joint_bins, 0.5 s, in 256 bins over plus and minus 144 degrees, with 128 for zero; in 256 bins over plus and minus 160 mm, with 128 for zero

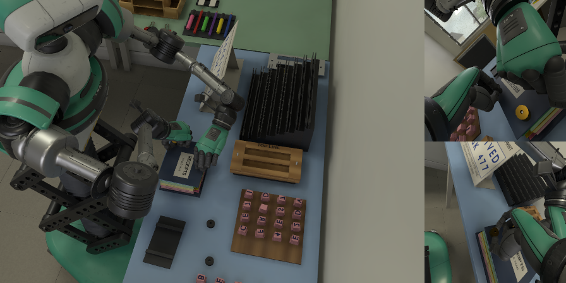R joints 95 23 -120 128 -149 56 -95, 305 62 61, -2 0 -100, 72 69 -1, 5, tips 15 32 106, 18 59 106, 6 45 62, -10 43 56, -22 42 51. L joints 43 30 -52 91 100 -73 -73, 396 -16 77, -11 -32 -94, 33 88 -34, 0, tips 15 -45 117, 24 -50 125, 4 -45 122, -10 -42 60, -21 -40 54. Torso joints 272. Base. Camera 562 -761 1184, -11 60 -79, 98 18 0

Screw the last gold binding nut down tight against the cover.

115 114 138 118 137 167 165 15 125 125 130 128 131 128 128 128 128 128 127 128 128 128 128 128 128 128 128 128 128 128 1 128 128 128 128 128 128 128 128 128 128 128 128 128 128 128 129 128 128 128
